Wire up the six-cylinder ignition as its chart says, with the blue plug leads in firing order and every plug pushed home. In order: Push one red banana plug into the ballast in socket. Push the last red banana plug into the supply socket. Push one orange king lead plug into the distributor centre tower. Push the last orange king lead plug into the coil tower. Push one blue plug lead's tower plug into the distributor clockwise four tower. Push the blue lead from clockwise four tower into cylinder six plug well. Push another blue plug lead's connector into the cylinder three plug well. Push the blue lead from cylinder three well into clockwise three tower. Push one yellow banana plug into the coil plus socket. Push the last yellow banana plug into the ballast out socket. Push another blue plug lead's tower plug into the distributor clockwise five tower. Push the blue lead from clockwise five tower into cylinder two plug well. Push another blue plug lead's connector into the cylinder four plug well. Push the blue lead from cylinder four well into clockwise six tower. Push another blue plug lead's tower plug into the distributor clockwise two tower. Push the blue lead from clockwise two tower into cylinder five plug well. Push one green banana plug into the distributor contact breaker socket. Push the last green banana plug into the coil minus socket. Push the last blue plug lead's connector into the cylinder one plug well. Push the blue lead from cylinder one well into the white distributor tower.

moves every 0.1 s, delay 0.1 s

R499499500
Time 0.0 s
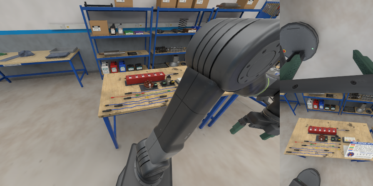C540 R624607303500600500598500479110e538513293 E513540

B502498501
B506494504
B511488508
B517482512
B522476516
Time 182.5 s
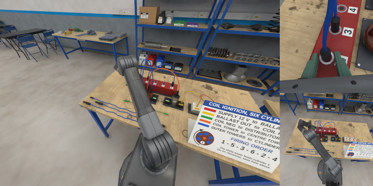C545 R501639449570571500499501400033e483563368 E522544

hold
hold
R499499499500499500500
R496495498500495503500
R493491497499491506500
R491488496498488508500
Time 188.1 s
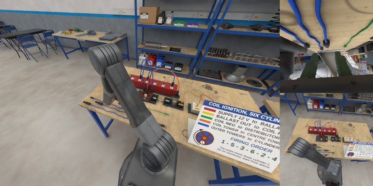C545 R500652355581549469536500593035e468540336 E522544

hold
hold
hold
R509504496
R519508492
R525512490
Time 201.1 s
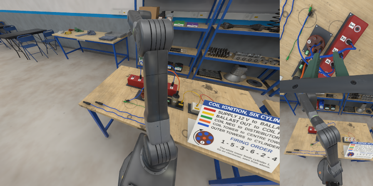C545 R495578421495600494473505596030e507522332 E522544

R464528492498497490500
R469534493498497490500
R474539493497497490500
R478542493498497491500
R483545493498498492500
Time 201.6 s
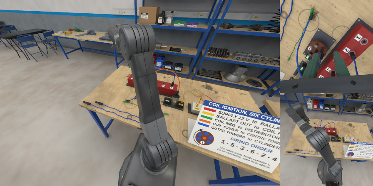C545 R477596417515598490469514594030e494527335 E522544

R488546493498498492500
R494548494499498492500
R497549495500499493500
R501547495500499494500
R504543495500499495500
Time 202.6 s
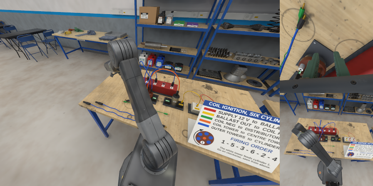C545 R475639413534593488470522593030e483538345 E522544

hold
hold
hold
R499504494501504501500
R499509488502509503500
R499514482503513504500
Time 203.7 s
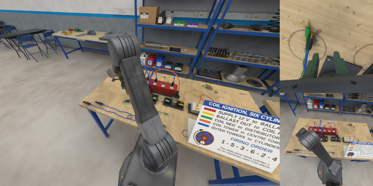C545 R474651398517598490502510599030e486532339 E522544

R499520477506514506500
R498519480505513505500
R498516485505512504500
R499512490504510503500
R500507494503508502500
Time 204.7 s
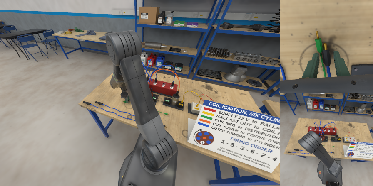C545 R473662388506600499531500595030e486529336 E522544

R499498501499493495470
R499499500499495497500
hold
hold
hold
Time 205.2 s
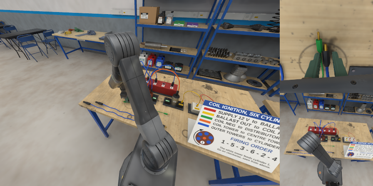C545 R473662389510599498524500597014e485530336 E522544

hold
R501499499
R502495499
R504490498
R506483498
R507479498
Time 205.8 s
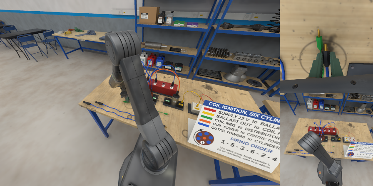C545 R474658388510599498524500597014e487528334 E522544

R505485498
hold
hold
hold
hold
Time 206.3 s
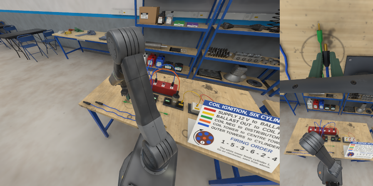C545 R475654388510599498524500597014e489526332 E522544

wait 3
R501499499
hold
hold
R504498499499497494500
R508496498498493488500
R513492496498492485500
R519489495499492484500
R525486495500491484500
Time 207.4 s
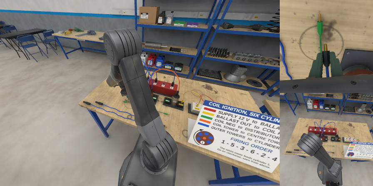C545 R481651387531595498513498599014e486527331 E522544

R528485496500491484500
R531485498501491483500
R532486500501492483500
R533486502501492483500
R535486505501492483500
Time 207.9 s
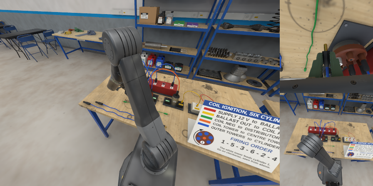C545 R497643387558581506496496600014e487526329 E522544

R535488508500491484500
R535490510500491484500
R535492512501492483500
R534493514501492483500
R530495513502491484500
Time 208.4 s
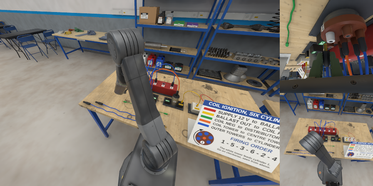C545 R516638393578560518479499598014e489528335 E522544

R524496510503492485500
R515497506503493488500
R507499503502494490500
R503499500501496494500
hold
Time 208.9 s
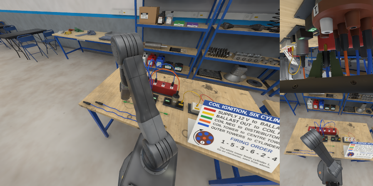C545 R523637397586541530467501594014e488532341 E522544

R501499499
hold
hold
hold
R501505499501501500500
R501510500
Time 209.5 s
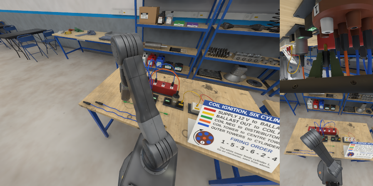C545 R523638397586541530468500595014e488533342 E522544

R500511500
R501508499
R501505498
R500503499500500501500
R500501500
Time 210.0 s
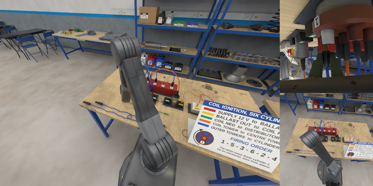C545 R523642397586541529468500595014e486536345 E522544

hold
hold
R500504500
R501509500
R501512500
R501513500
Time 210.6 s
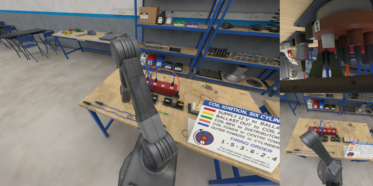C545 R523644397587540529468499595014e485538347 E522544

R501510500
hold
hold
R501504500499500502500
R501501500500501501515
R501500500501501500508
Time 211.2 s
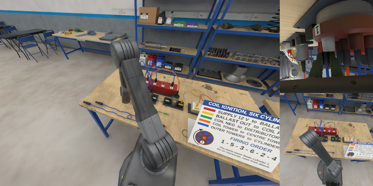C545 R523644397587539529468499595014e485538347 E522544

hold
hold
hold
R501499499
R500498497500500501500
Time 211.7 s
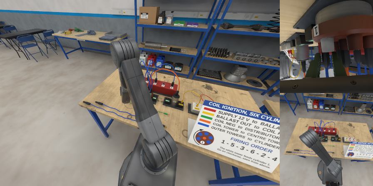C545 R523645397587539529469499595022e485538347 E522544

R492496492499504503500
R484494483499508505500
R483497470499511507500
R488501459500514508500
R494505453501514509500
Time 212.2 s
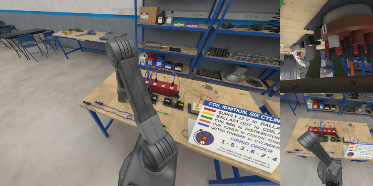C545 R517643387587547517481498598022e482534339 E522544

R498507451501514509500
R503507450500514508500
R506507451500514508508
R510506452500514509500
R513504453500514509500
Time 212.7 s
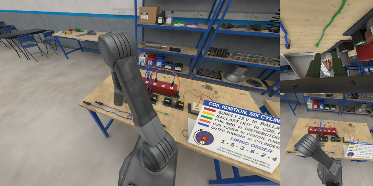C545 R518647362580560497507496600022e483527329 E522544

R517502455500515509500
R519500458500515509500
R520498464500514509500
R518497470501513508500
R513497480501512507500
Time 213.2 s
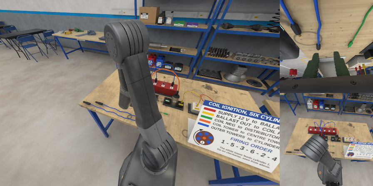C545 R527647340565572478533499594030e495519320 E522544

R508498490501510506500
R504499496501506503500
hold
hold
hold
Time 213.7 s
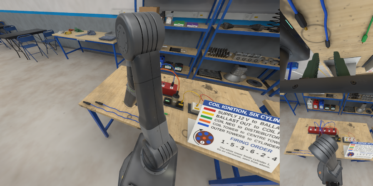C545 R530647336557577472545500589030e500517318 E522544

R507508497
R514516495
R519521494499499499500
R520523492
R519523492
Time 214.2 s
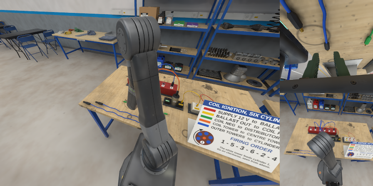C545 R536654334558576471544500590030e498522329 E522544

R517520493
R513515494500500500500
R508510495
R504505497
hold
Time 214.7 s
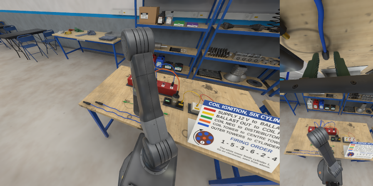C545 R543663330559576471544500590030e498528340 E522544

hold
hold
R501500499500500500470
hold
hold
hold
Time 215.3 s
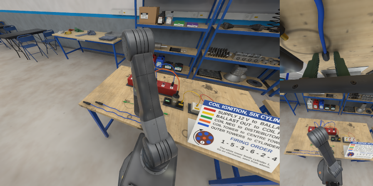C545 R543663330559576471544500590015e498528340 E522544

hold
hold
R499497500
R498493500
R498487501
R497480502
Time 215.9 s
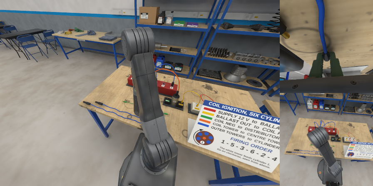C545 R543661331559576471544500590014e499525336 E522544

R496482502
R498491500
R500498500
hold
hold
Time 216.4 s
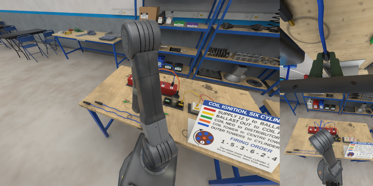C545 R541655331559576471544500590014e501522330 E522544

R500499499501500501500
R499497501503502506500
R497495504506503511500
R496493507508504514500
R495491508509505514500
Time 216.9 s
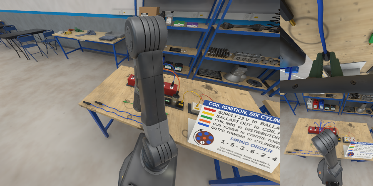C545 R540654333549583474547500588014e508516320 E522544

R494490511510505514500
R494488514511505514500
R494487515511505514500
R493486516511505514500
R493486518511505514500
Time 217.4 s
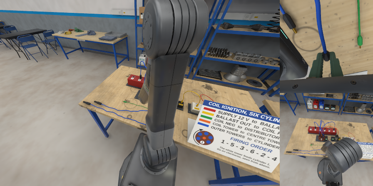C545 R537647340522597488555497583014e518510301 E522544

R493485519511505514500
R493485521511505514500
R492485523511505514500
R492486524511505513500
R492486525511505513500
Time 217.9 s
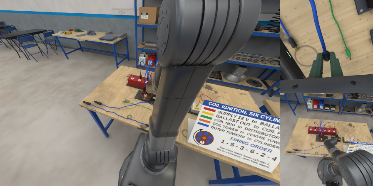C545 R532639351495600508564497577014e522508290 E522544

R491486526512505514500
R490487527512505514500
R490489529512505513500
R489490530512506513500
R488491531512506513500
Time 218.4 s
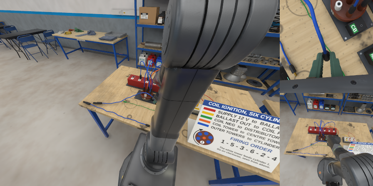C545 R527633366473591531572498569014e523509291 E522544

R487492532512506512500
R485495533512506512500
R483497534513507511500
R481500535513507510500
R480503534512507509500
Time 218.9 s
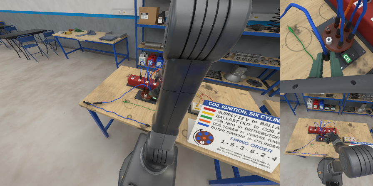C545 R519630385460574554580500560014e525510302 E522544

R479507534509507507500
R478511532505507504500
R479515526502506502500
R483516518500504500500
R490510509
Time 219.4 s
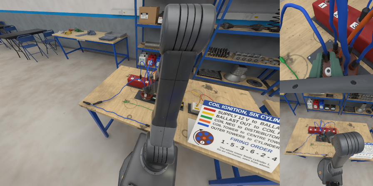C545 R508636401462564567587500549014e525515319 E522544

hold
hold
hold
R500500499
hold
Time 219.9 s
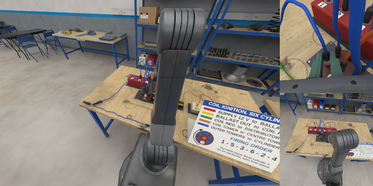C545 R506637403463565567587500548014e525515321 E522544

hold
R500500499
R500505499501500501500
R500509499
R500510500501500500500
R500509499
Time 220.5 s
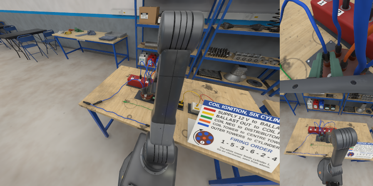C545 R506641403463564567588500548014e526517325 E522544

R500505499
hold
hold
R500505500
R500510500
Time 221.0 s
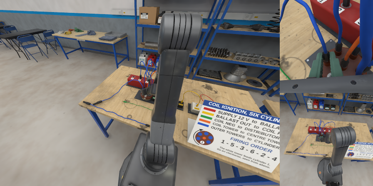C545 R506643403463563568588500548014e527518327 E522544

R500512500
R500513500
R500511500
hold
hold
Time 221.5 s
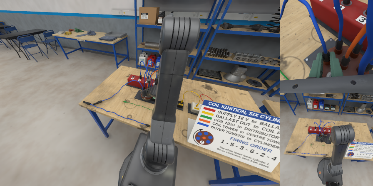C545 R506645403462562569587500548014e528520331 E522544

R500505499499500500500
R500501499500500500514
R500500499500500500508
hold
hold
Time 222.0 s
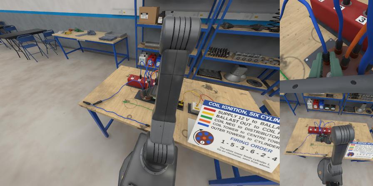C545 R506645403462561569587500548028e529520330 E522544

hold
hold
R500499499
R502496495498500499500
R504492491495500498500
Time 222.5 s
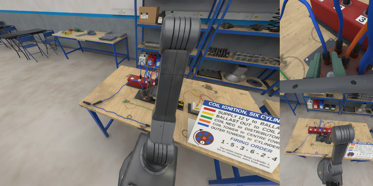C545 R506644402462563568587500548022e528519328 E522544

R504491488493500498500
R503492488492500498500
R502493489492500499500
R501494489492500499500
R500496489491501499500
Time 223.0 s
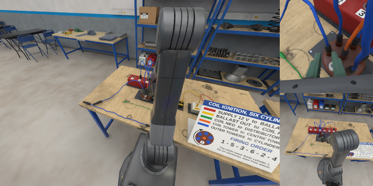C545 R508640396464573558587505549022e523514318 E522544

R498498489489502500500
R496500490488504502500
R494502490488506503500
R490504490487507503500
R486505489486508504500
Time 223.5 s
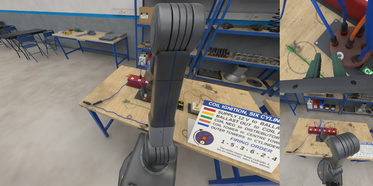C545 R505641391465583544590517539022e519513314 E522544

R482507490485509506500
R480509491485510507500
R476511493486510506500
R472511494487509506500
R469511495487510506500
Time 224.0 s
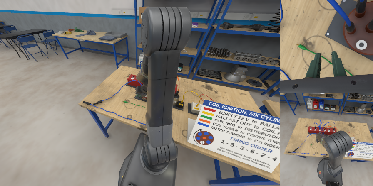C545 R493646386462589527592535516022e514515319 E522544

R466512496487510506500
R462511498487510504500
R459510499487511503500
R458508500488511501500
R459507501488511499514
